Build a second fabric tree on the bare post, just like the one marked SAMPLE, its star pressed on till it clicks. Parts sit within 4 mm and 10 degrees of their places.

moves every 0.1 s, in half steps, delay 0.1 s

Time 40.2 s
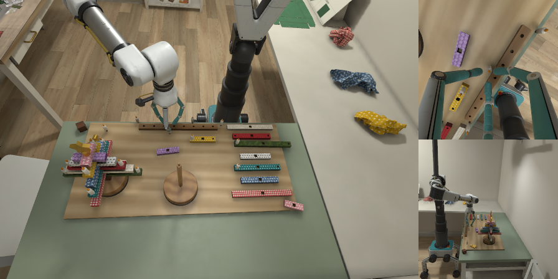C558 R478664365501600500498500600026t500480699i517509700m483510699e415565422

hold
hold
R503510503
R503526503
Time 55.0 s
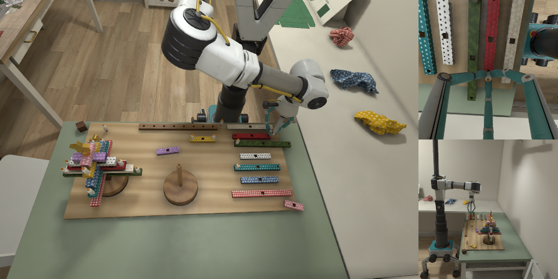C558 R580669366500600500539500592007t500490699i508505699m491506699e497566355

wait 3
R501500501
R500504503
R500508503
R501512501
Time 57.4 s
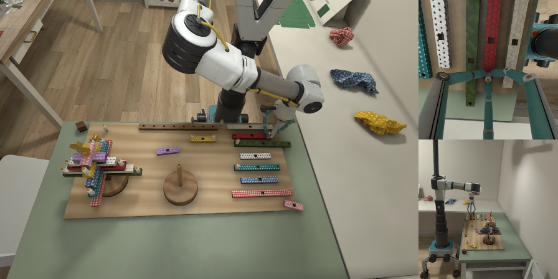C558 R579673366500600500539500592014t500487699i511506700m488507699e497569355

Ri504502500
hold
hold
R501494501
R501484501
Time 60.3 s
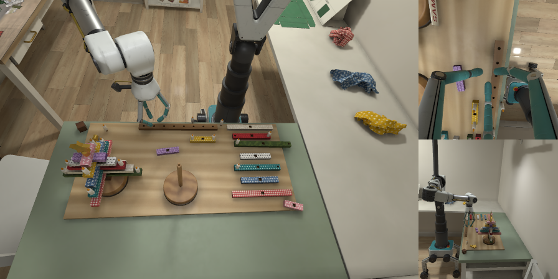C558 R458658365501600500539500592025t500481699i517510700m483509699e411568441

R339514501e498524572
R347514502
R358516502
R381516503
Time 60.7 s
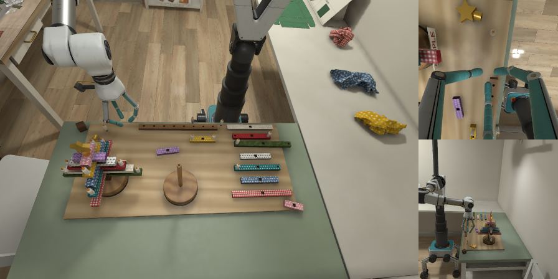C558 R432661365501600500539500592025t500481699i517510700m483509699e410571451

R408516503
R442512502
R470506500
R490500501
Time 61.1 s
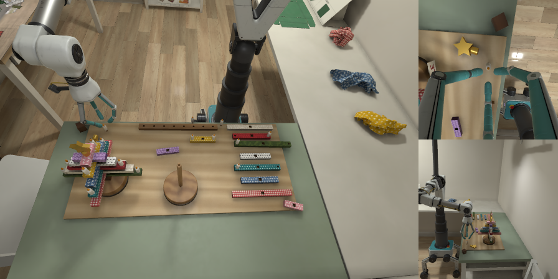C558 R417664365501600500539500592025t500481699i517510700m483509699e410572453

hold
hold
R503496503
hold
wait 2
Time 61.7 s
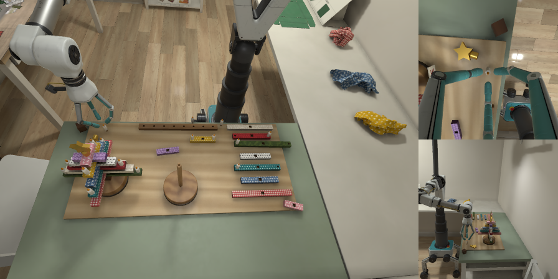C558 R416664365500600500539500592025t500481699i517510700m483509699e410572453

R503496503
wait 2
R504510502
R506524500
R506538500
R504542502
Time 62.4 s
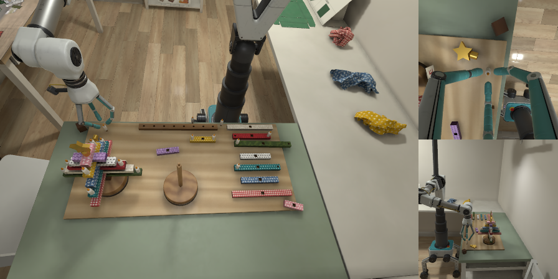C558 R416667365500600500539500592025t500481699i517510700m483509699e410571451

R503536503
R503528503
hold
hold
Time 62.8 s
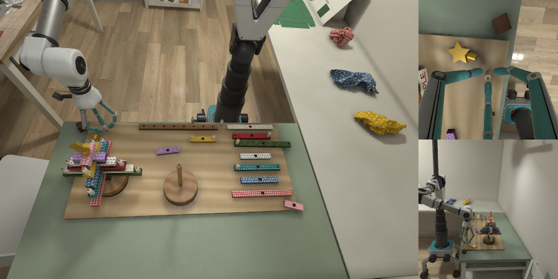C558 R416673365500600500539500592025t500481699i517510700m483509699e410571450

hold
R503498503
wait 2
Rt500505500i496497500m504498500
Rt500509500m508496500
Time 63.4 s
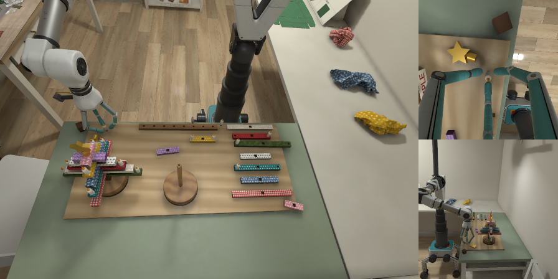C558 R416673365500600500539500592023t500482699i516509700m484509699e410571450

Rt500504500i495497500m504498500
Rt500504500i495498500m504498500
Ri496498498m503498499
Rt500507498i492496497m508495497
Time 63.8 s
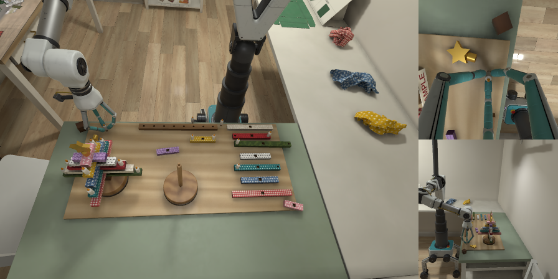C558 R416673365500600500539500592010t500489699i510506699m490506699e410571450

Rt500510496i488493495m513492495
Ri488493495m513493495
R508490500
R524480497
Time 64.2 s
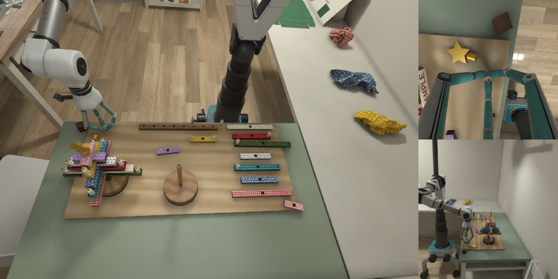C558 R417673365500600500539500592008t500491698i509505699m491506699e410571450

R554472491
R591470484m512492495
R624474479
R648476473
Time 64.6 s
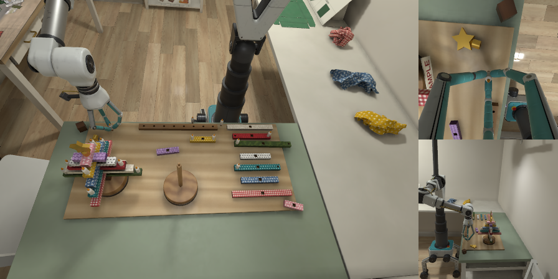C558 R428669363500600500539500592008t500491698i509505699m491505699e410570446

R661480469
R668482468
R671484468e519476385
R673486469e528468374
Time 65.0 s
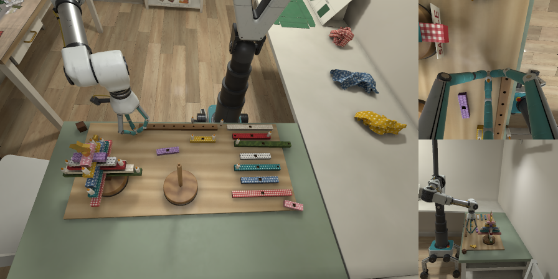C558 R455666357499600500539500592007t500491698i509505699m491505699e412567431

R671486468
R670488469
R670490469
R671492471
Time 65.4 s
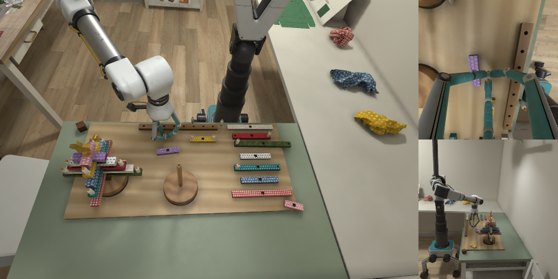C558 R482665352499600500539500592007t500491698i509505698m491505699e421562407

R671492471e587480364
R671492468
R671492468
R671494468
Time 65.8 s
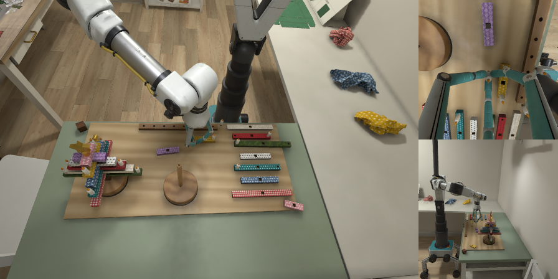C558 R510664346499600500539500592007t500491698i509505698m491505699e437559384

R670496469i489494496m513493495
R671498471e633506403
R671498471e640506413
R671500471e642508424
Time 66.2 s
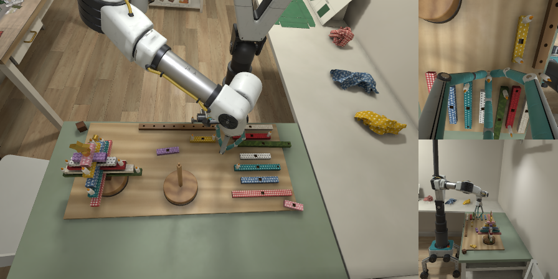C558 R537664341499600500539500592008t500491698i509506699m491506699e460559367

R671500468e644516436
R671504468e651520446
R666508470
R654512473
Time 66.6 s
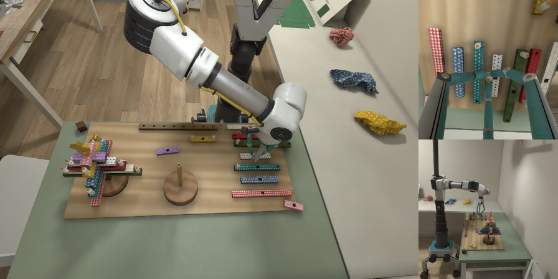C558 R565664335499600501539500592008t500491698i509506699m491506699e485562357

R627516479
R597520484
R561518490
R531512496
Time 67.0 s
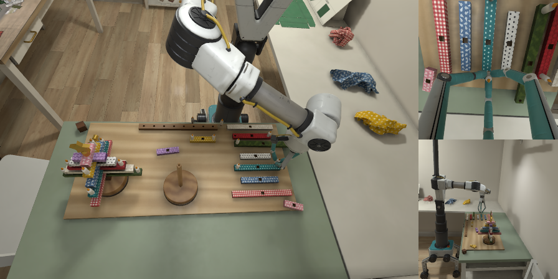C558 R583668332499600501539500592008t500491698i509506699m491506699e502566355

R513504499499500499500
hold
hold
hold
hold
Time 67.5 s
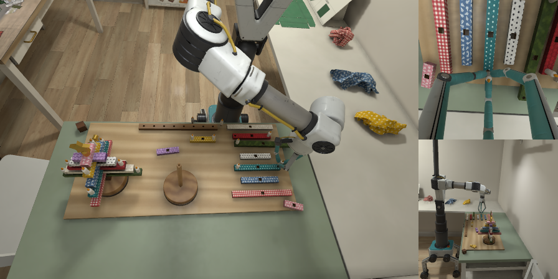C558 R584668332500600500539500592008t500491698i509506699m491506699e503567355

hold
R501500501
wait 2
R501500501
R501504501
R501508501
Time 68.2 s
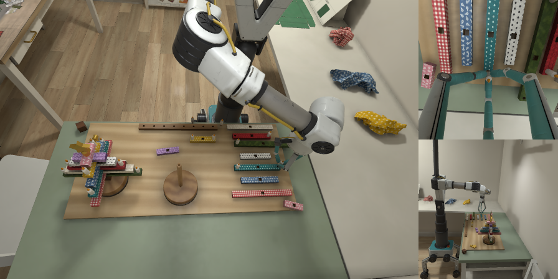C558 R584669332500600500539500592008t500491698i509506699m491506699e503567355

R501510501
R501512501
R501512501
R501512501
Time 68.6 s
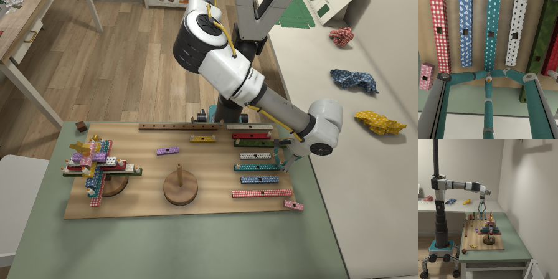C558 R584671332500600500539500592008t500491698i509506699m491506699e503568355

R501512501
R501510501
Ri489495496m514492494
hold
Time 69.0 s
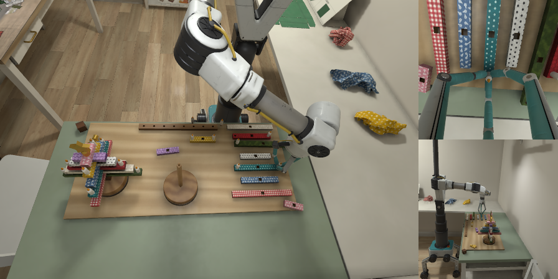C558 R584673331500600500539500592007t500491698i509506699m491506699e504570355

hold
Rt500504498i494497498m507496497
Rt500501500i500499500m500500501
Rt500499500i501500500m499501500
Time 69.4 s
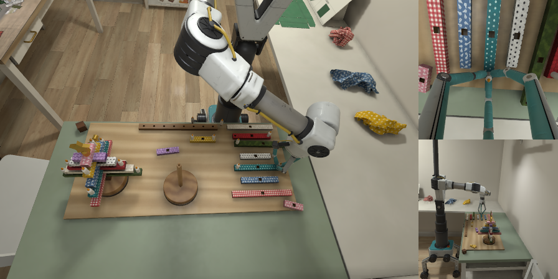C558 R584673331500600500539500592009t500490698i510506699m491506699e504570355

Rt500499500i501501500m499501500
Rt500498500i502501500m498501500
Rt500497500i502502500m498501500
Rt500494500i504503500m495502500
Rt500494501i504502500m495502500
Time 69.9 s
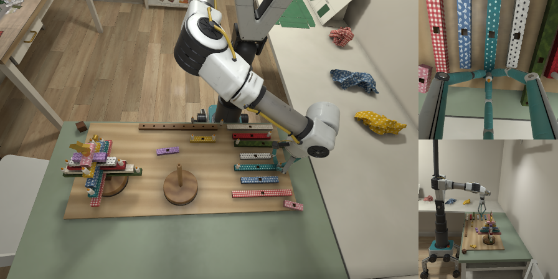C558 R584673331500600500539500592018t500485699i513508699m487508699e504570355

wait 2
Rt500499500
R503496503
R503484503
R501464501
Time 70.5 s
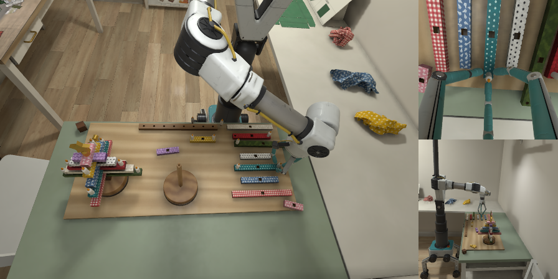C558 R584673331500600500539500592025t500481699i516509699m484509699e504569355

R494450508
R481446520500498500500
R459452541500496500500
R434462564500492500500
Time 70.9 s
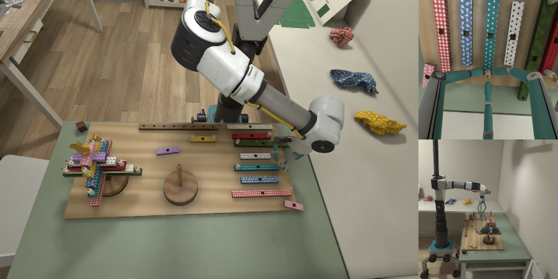C558 R582666333500600500538500592025t500481699i516509699m484509699e499564355

R409472584500490500500
R391482600501488501500e389466523
R382488608501486501500
R379492611501486501500
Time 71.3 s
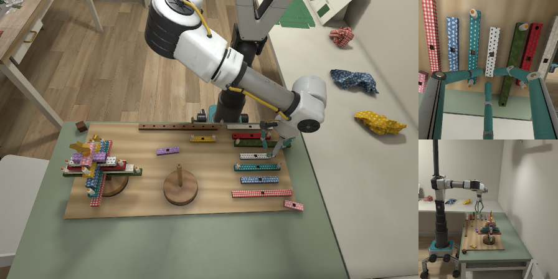C558 R567662346501600499533500594025t500481699i516509699m484509699e482558358

R378496612501486501500
R379498614501486501500
R383502610501486501500
R394504600501488501500e396496558
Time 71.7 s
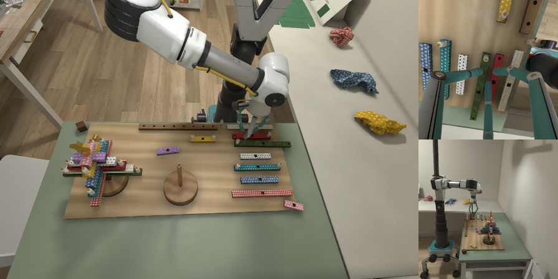C558 R547661364501600499526501597025t500481699i516509699m484509699e462556366

R411508584501490501500e414498554
R433512566503492503500
R458510543
R479506525
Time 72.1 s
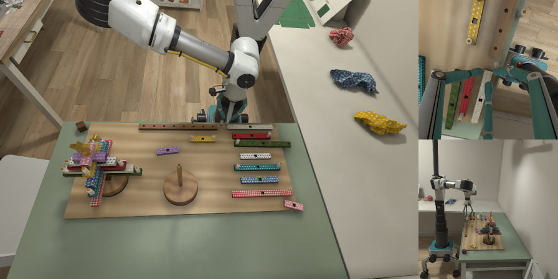C558 R532663377501600500520500598025t500481699i516509699m484509699e450556373

R493502510501498501500
hold
hold
hold
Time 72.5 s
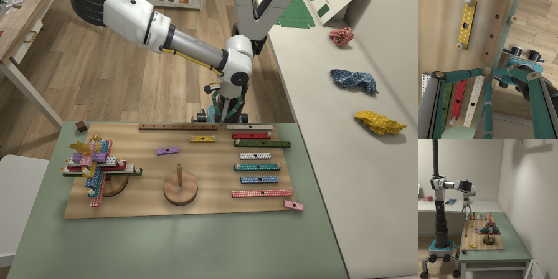C558 R531664379500600500519500598025t500481699i516509699m484509699e450557374

R503512503
R503526503
R503540503
R503542503
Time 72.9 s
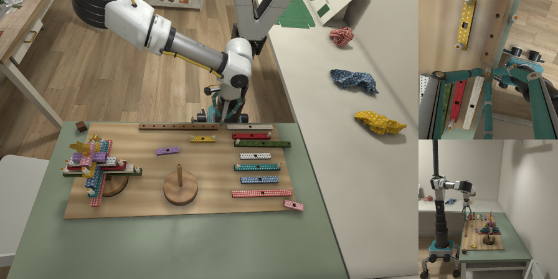C558 R531667379500600501519499598025t500481699i516509699m484509699e450559373

R501538501
R503528503
R501518501
hold
